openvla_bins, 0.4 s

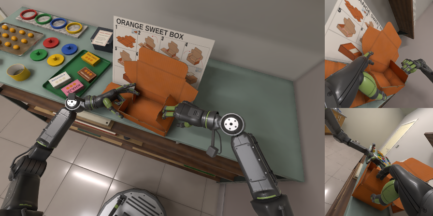R 38 48 592, -44 24 87, -79 -57 -24, 52, tips 15 13 124, 24 79 125, 6 81 125, -10 40 66, -21 39 59. L -151 -9 651, 86 50 -7, -50 83 -23, 96, tips 7 3 123, 27 -143 97, 0 -121 125, -10 -37 59, -21 -38 54. Base. Camera 1510, 6 -46 -89

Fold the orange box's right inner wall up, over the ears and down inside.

118 135 152 126 134 127 141 128 128 128 128 129 128 127 127 128 128 128 128 128 128 128 128 128 128 128 128 128 255 128 128 128 128 128 128 128 128 128 128 128 128 128 128 128 128 128 128
